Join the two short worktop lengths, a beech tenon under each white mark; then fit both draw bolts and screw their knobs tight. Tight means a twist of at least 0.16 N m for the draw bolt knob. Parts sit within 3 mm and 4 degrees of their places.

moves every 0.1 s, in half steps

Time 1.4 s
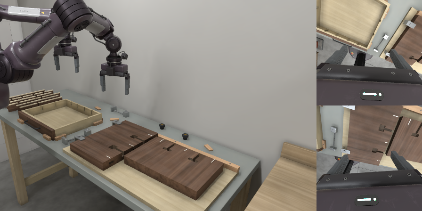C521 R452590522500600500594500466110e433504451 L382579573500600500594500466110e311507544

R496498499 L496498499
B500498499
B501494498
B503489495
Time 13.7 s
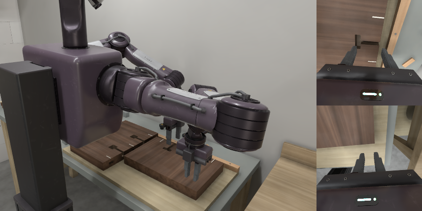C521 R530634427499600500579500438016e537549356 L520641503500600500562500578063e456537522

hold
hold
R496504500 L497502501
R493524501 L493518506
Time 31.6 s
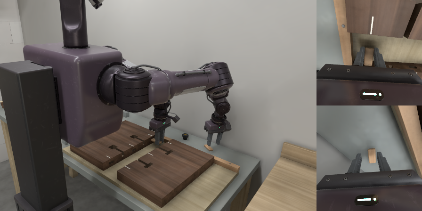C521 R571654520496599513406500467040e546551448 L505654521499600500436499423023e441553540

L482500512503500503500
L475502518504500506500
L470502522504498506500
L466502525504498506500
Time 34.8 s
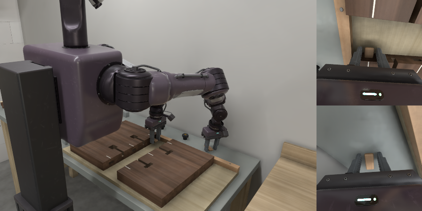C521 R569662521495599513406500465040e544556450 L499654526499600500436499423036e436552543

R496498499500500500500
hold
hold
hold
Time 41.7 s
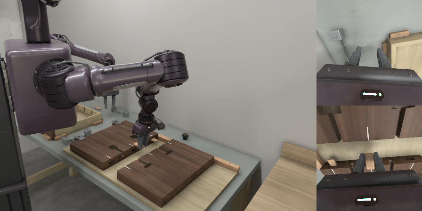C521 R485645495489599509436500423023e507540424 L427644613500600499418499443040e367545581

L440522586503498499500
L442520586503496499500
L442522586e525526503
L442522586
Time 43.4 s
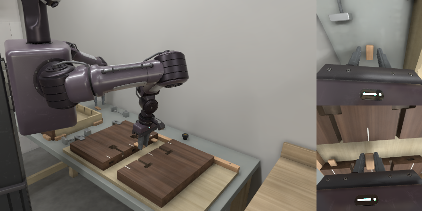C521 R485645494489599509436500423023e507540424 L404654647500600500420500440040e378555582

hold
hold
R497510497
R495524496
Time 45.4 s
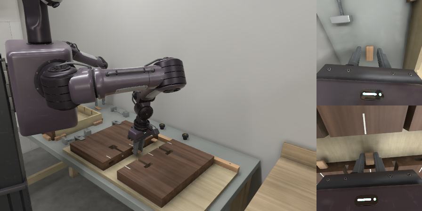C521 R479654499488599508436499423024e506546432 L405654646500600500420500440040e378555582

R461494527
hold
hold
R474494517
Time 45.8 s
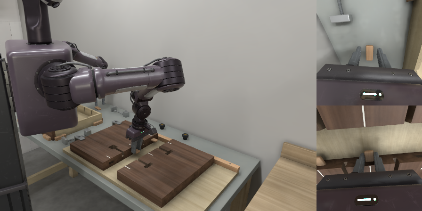C521 R477654500488599509436499423023e505546434 L405654646500600500420500440040e378555582

R477494514
R489496506504498501500
R499498497501498498513
R501498496 L496498499
R501498496500500500500
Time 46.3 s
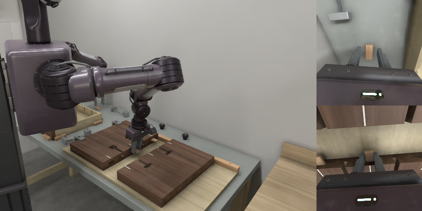C521 R477654500489599508437500423023e505546434 L404654647500600500420500439040e378555582

hold
hold
hold
R500500496
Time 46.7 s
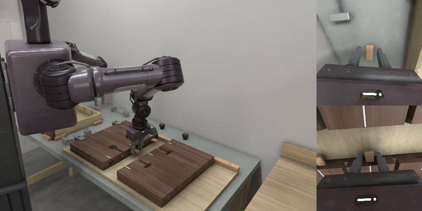C521 R478654500489599508436499423036e505546433 L404654647500600500420500440040e378555582

R512500486494500493500
R523500475490500487500
R526500474489500485500
R520500471490500487500
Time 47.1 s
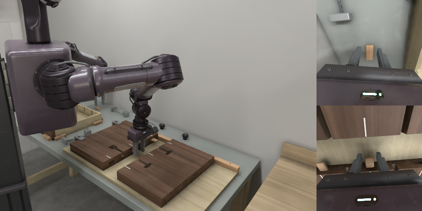C521 R482654496496600502436500423036e505544435 L404654647500600500420500440040e378555582

R502498468
R482498469
R477498482503500503500
R479498498506500507500
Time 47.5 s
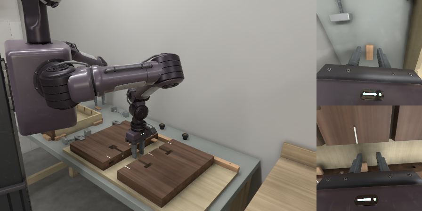C521 R480654491499600500436499423036e505543433 L405654647500600500420500440040e378555582

R482498508
R484498509
R480496513
R474496517503498503500
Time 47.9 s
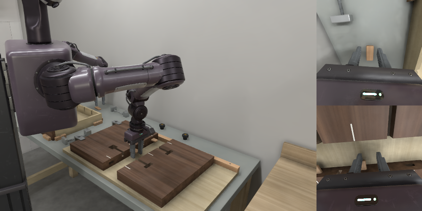C521 R479654491498600501435499424036e505544434 L405654646500600500420500440040e378555582

R470496522
R466496525
hold
R475496520
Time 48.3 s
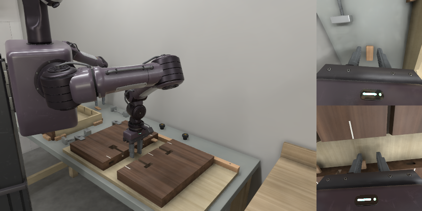C521 R478654492499600500434499425036e504544436 L405653646499600500420500440040e378555582

R492498503504494501500
R511498489501494498500
R514500486499496497500
hold
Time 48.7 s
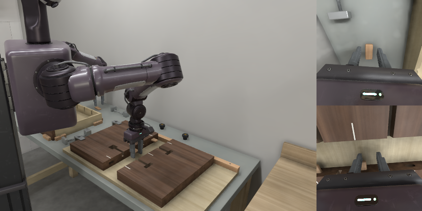C521 R479654491501600499436500423036e505543435 L403654647500600500421500439040e378555582

R505500493
hold
hold
hold
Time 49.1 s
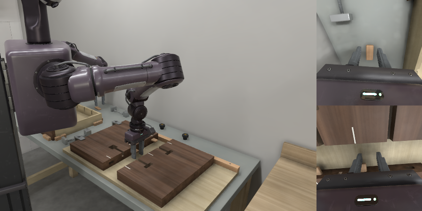C521 R480654490500600500436500423036e505543434 L405654647500600500420500440040e378555582

L492510499500494500500
L491522501500488500500
L494526500501490498500
L497524497
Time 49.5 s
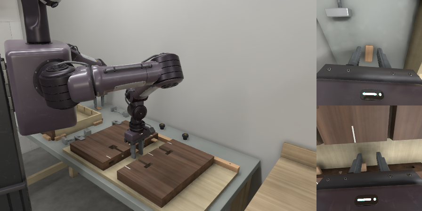C521 R480654491500600500436500423036e505543434 L403658648500600500424500435040e380558582

L498522495
L500520496
L500512496
hold
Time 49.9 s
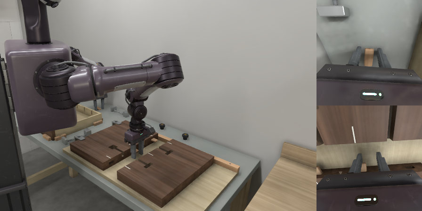C521 R480654491500600500436500423036e505543434 L403663648500600500424500435040e382561581

hold
L498498495500500500473
hold
hold
hold
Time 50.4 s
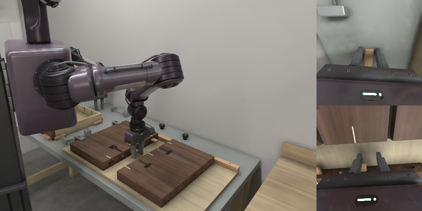C521 R480654491500600500436500423036e505543434 L403663648500600500424500435024e382561581

hold
hold
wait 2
R511468489500514500500 L506482468500498500500
R523442479500534500540 L516466439
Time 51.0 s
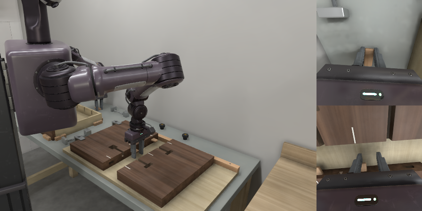C521 R481652490500600500433500426036e505542432 L404662645500600499425499434023e378559582

R538448466500560500540 L524448419502498501500
R551470454500582500540e514496439 L528440408500498500500
R561488449500592500540e511504440 L532440405
R563496450500594500540e509512441 L532446403498498499500
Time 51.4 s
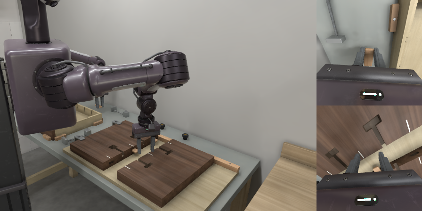C521 R489644483500600500407500464047e508540418 L409652630500600501426501433023e360551580

R561500451500594500540e505516444 L532458403
R561500451500594500531e502514447 L531466401497498501500
R561500451501594498500 L532474394
R561498451501592498500 L532482392500496500500
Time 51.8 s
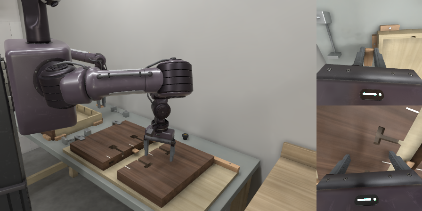C521 R505644471500600500410500543100e509543404 L417642606500600500427500432023e353550578

R561498451500594500500 L534484393
R561500451500594500500 L534486393498498499500
R561500451498594499500 L534488395498498499500
R561500451498592499500e494506472 L534488395
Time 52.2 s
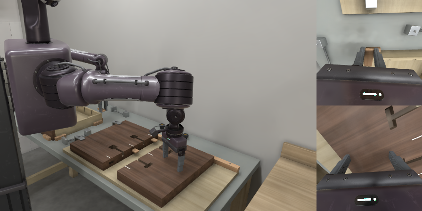C521 R519644461499600500461500592100e508546394 L425640583500600500428500430023e354550578

R561498451501592498500 L534488395500498500500
R559498450501592498500 L532492394500496500500
R559500450500592500500 L532496392e568494514
R555500455500588500500 L534502393498496499500
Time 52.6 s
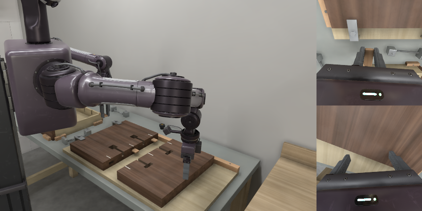C521 R530644452500600500521500598100e506548387 L431638563500600501430501429023e365550581

R545500464498572499500 L535506396
R532500474498550499500 L534508395
R514498486501526498500 L531506396500496500500
Re501502496 L531508396e628458482
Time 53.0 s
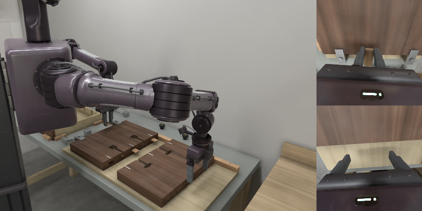C521 R540644445500600500565500576100e505549385 L440640537500600501431500427023e386552582

L531506396e633454469
R498496499 L532504399500496500500e625468457
L532508394e621488445
L532508399e612500437
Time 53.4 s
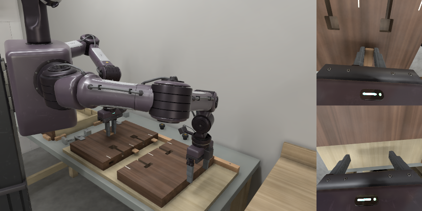C521 R540644445500600500565500576100e505549384 L447642514500600501433501426023e414544572

L531508396498498499500
L533506397498496499500e591504423
L531506396e587492412
L532506399500498500500e576504408
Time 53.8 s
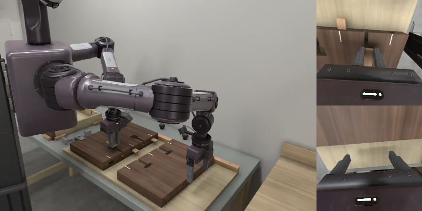C521 R540644445500600500565500576100e505549384 L455643491500600500434500425023e436545555

L532508399500496500500e563514413
L529508402e552516413
L523504421499498497500
L515504446
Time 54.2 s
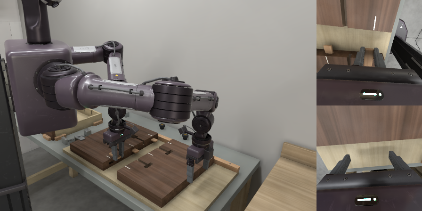C521 R540644444500600500565500576100e505549384 L462645470500600501436500423023e447548536

L506500474
L500498494
R497498501
hold
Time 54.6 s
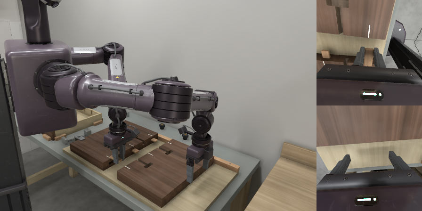C521 R540644445500600500565500576100e505549384 L463645467500600500436500423023e449548533

hold
hold
L497500503
R495498502 L496500505
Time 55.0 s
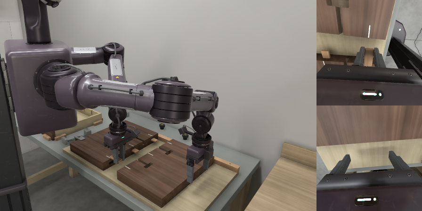C521 R540644444500600500565500576100e505549384 L463645467500600500436500423023e449548533

L496500505
hold
hold
L497502501
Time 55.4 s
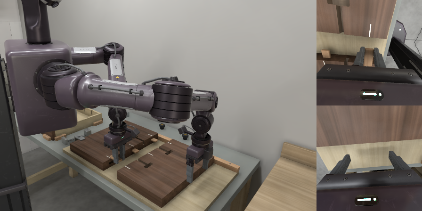C521 R539644445500600500565500576100e505549384 L463646467500600500436500423023e448549533

L499512502
L499524502
L500532500
L499532502
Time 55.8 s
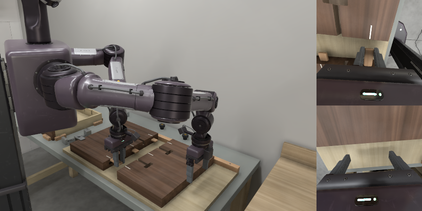C521 R539644445500600500565500576100e505549384 L463651468500600500436500423023e449551533

L497524501
L495514502
L492506503
L491500507
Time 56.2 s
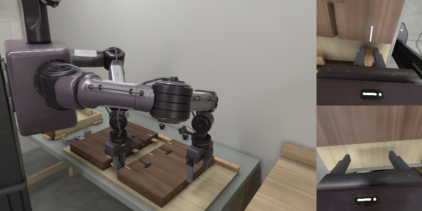C521 R539644445500600500565500576100e505549384 L463654468500600500436500423023e449554533

L488498508
L487500510501500503500
L485500511503500503500
L479500515504500506500
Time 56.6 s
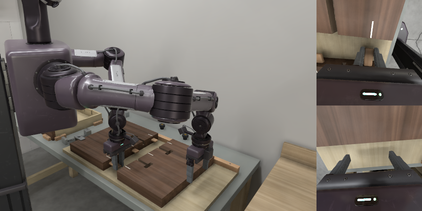C521 R540644445500600500565500576100e505549384 L461655469500600500436500423023e448554534

L473500519504500506500
L469500524
L463500528504500506500
L462500530
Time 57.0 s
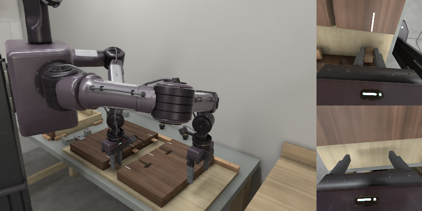C521 R540644444500600500565500576100e505549384 L459655472499600501437500423023e447554537

L463500528e496492509
L464502526
L469502524
hold
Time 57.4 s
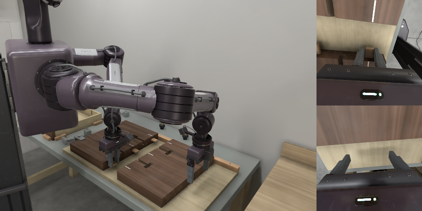C521 R540644444500600500565500576100e505549384 L456654474499600500437499423023e446553540

R492494503
hold
L475502518
L488500508503500503500
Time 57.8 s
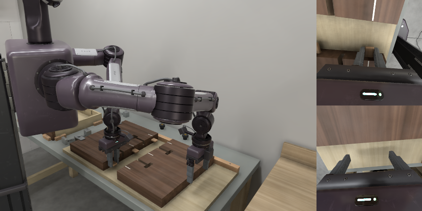C521 R540644444500600500565500576100e505549384 L456654474499600500437499423023e446553540

L498500499501500498513
L501500498
hold
hold
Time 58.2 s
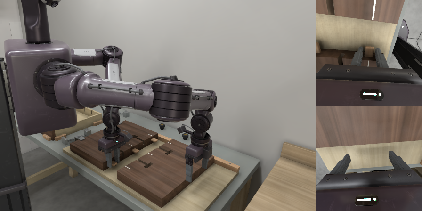C521 R539644445500600500565500576100e505549385 L456654474500600500437500423036e446553539

L501498498
hold
hold
hold
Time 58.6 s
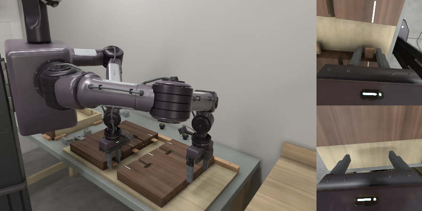C521 R539644445500600500565500576100e505549384 L456654473500600500437500423036e446553539

L497468507
R496502500 L496440520500496500510
R490524503 L495446554500484500500
R483548506500502500500 L495468587500474500500
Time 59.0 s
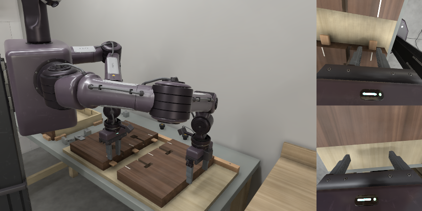C521 R539646445500600500565500576100e505550385 L456645479500600500441500419036e443548545

R482548512 L495482604500470500500e438478585
R483534515 L494488607500468500500e431480580
R477516519 L494488607500468500500e422486576
R472502527500498500500 L494490605500470500500e419488567
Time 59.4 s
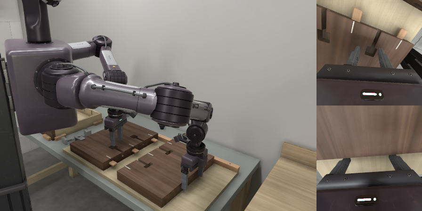C521 R535654448500600500566500575100e506553387 L456642502500600500462500408046e427544563

R462498536 L495488604500470500500e419490558
R454498550502496501500 L494486605500470500500e420490548
R452496554 L490490610500470500500e422494540
R454496550502496501500 L490490610500468500500e427496531
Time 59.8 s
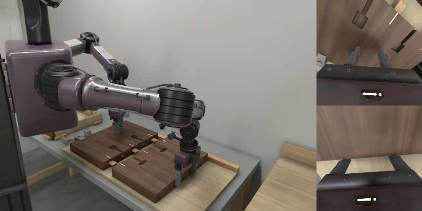C521 R529655454500600499565501576100e507554392 L455640525500600500484500401046e408542575

R460496540 L494488607502468501500
R466496532 L494490605502468501500
R470498527502498501500 L496494606500470500500
R468498526 L494498605500470500500
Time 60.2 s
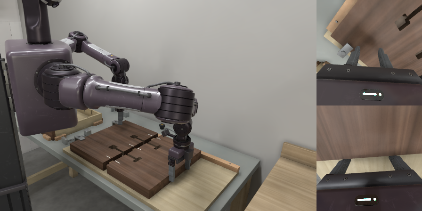C521 R524655460500600499564501577099e508555395 L454638548499600499508500400046e393542580

R471496523 L492500607501468498500e464498505
R481496516e501498513 L492500607501468498500e471498503
L494500607502470501500
L494506605502470501500
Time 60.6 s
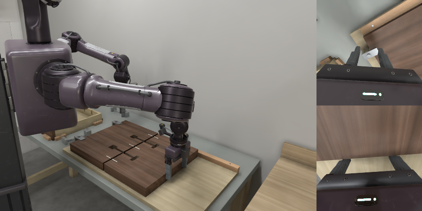C521 R521655462500600499564501577100e508555397 L453638572500600500531500405046e385542581

L495514604500470500500
L495520604501470498500
L496522602502470501500
L495522604502468501500e531508497
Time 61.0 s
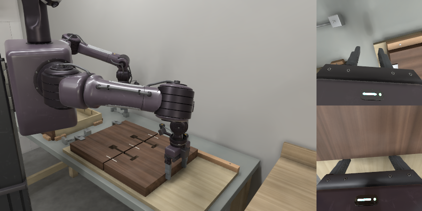C521 R521655462500600499564500577100e508555396 L453642595499600499552500415046e386545581

L496522602501470498500e543510494
L495520599501472498500
L495516582502474501500
L494512562502480501500
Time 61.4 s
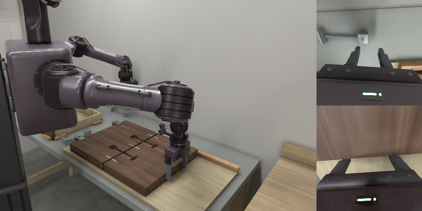C521 R521655462500600499564500577100e508555396 L452647616499600499570500428046e394548580

L497506533503490499500
hold
L498498499
L498498499500500500500
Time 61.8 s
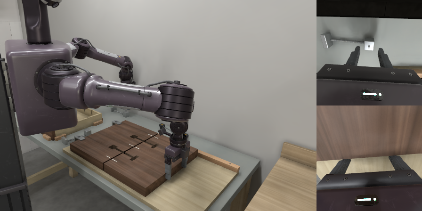C521 R521655462500600499564500577100e508555396 L452648621500600500573500431046e396549580

hold
hold
hold
hold
L495498496
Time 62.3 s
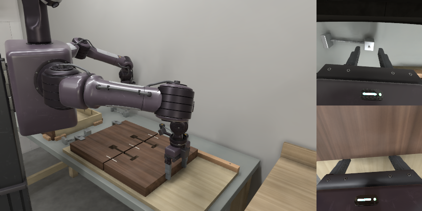C521 R521655462500600499564500577100e508555396 L452648621499600500573500431046e397549580

hold
L497498497
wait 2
R489496506
R485496511
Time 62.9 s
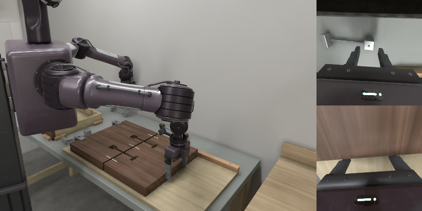C521 R521655462500600499564500577100e508555396 L452648620499600500573500431046e396549580

R481498514
R481496514
R493494501
R506490491
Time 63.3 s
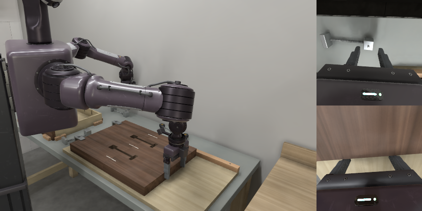C521 R520655463500600499564501577100e508555397 L453648620499600500573500431046e396549580

R508490490
hold
hold
R501500496
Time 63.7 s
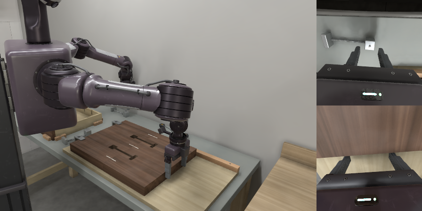C521 R521654462500600500563500577100e508554396 L452648621500600500573500432046e396549580

hold
hold
R497498497
R500498496
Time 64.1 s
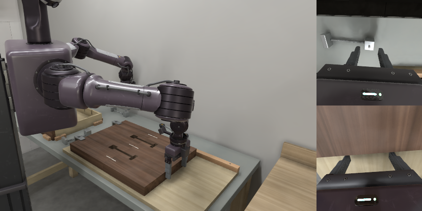C521 R521654462500600500563501577100e508554396 L452648621500600500573500431046e396549580

hold
hold
hold
L499518497
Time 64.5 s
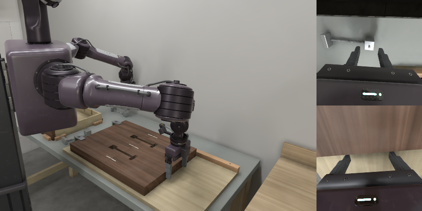C521 R522654462500600500564501577100e508554396 L452648621500600500573500431046e396549580

L500536500
L501538498
L499530497
L499516497
